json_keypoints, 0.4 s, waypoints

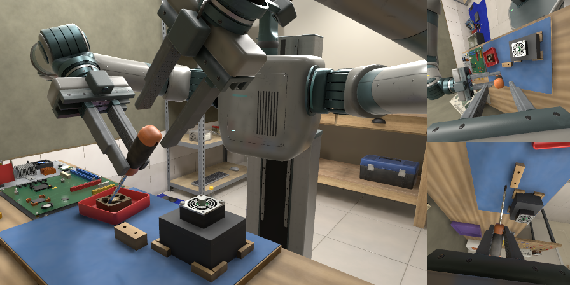R 621 30 197, 6 70 -71, -100 10 1, 27. L 631 101 274, -7 -67 -74, 7 74 -67, 60. Base. Camera 941 401 340, -81 -54 -23, -56 83 0
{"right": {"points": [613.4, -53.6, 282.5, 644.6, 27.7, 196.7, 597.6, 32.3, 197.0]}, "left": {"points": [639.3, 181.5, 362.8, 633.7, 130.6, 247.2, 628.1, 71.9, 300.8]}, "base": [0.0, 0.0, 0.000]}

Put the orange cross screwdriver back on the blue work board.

{"right": {"points": [638.9, -25.6, 263.6, 654.4, 29.9, 157.9, 633.6, 32.0, 158.0]}, "left": {"points": [644.5, 231.0, 418.1, 638.6, 180.2, 302.4, 633.1, 121.4, 356.0]}}
